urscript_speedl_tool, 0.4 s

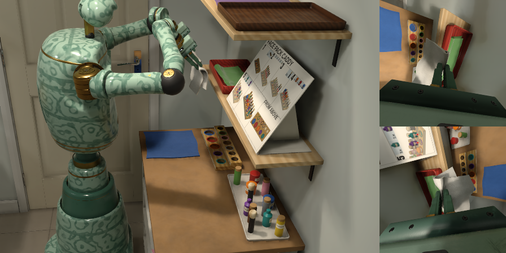R 60 639 1692, 69 72 10, -71 69 -10, 6. L 33 631 1856, 69 71 11, 71 -70 10, 6. Base. Camera 1896, 2 48 88, 100 -4 0

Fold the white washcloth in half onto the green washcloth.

speedl(in_tool([-0.043, -0.090, -0.030, 0.33, 0.00, 0.01]), a=5) # right
rq_move(239) # right
speedl(in_tool([0.043, 0.090, -0.028, -0.33, 0.00, 0.01]), a=5) # left
rq_move(238) # left
set_base([0.000, 0.000, 0.000])
